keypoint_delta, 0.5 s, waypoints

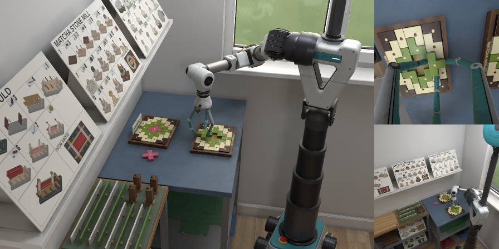R 73 1275 1870, 0 100 0, -65 1 76, 53, tips 0 -33 199, 29 17 200, -28 16 199. Base. Camera 2198, 0 55 83, 100 0 0

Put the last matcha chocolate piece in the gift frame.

R497505500496499516513500490t500502499i496497499m503499499 B500500500
